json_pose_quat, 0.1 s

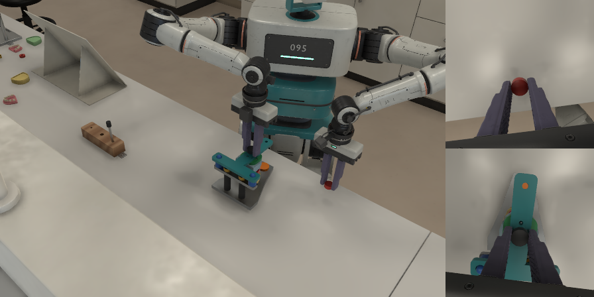R 381 -98 146, 0 0 -100, 52 85 0, 26. L 390 141 63, 0 0 -100, -50 -87 0, 26. Base. Camera 1403 4 966, -77 -14 -62, -19 98 1
{"right": {"position": [0.381, -0.098, 0.146], "rotation": [0.000, -0.273, -0.962, -0.001], "gripper": 0.026}, "left": {"position": [0.390, 0.141, 0.063], "rotation": [0.000, 0.966, -0.259, -0.001], "gripper": 0.026}, "base": [0.000, 0.000, 0.000]}

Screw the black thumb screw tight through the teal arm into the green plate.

{"right": {"rotation": [0.000, -0.493, -0.870, -0.001], "gripper": 0.016}, "left": {"rotation": [0.000, 0.966, -0.258, -0.001], "gripper": 0.000}}
